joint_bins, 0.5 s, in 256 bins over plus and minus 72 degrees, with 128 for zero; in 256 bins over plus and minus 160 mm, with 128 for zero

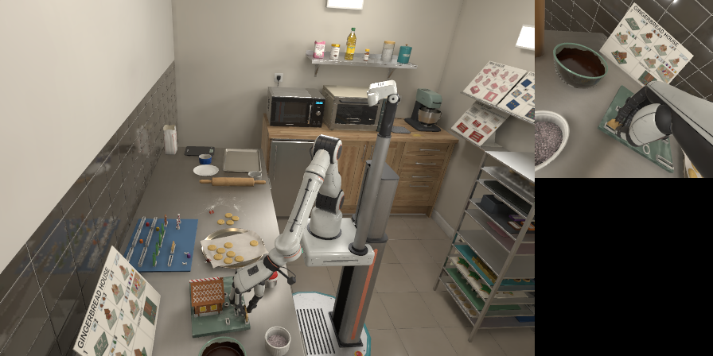R joints -57 22 114 -76 36 95, 470 453 62, 6 3 -100, 99 14 6, 1, tips 21 55 177, 34 78 178, 8 77 178, -15 61 80, -31 59 72. Torso joints 581. Base. Camera 558 1387 1100, -12 -88 -46, -99 11 6

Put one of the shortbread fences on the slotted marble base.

128 130 128 124 127 134 0 128 128 128 128 128 128 128 128 128 128 128 128 128 128 128 128 128 128 128
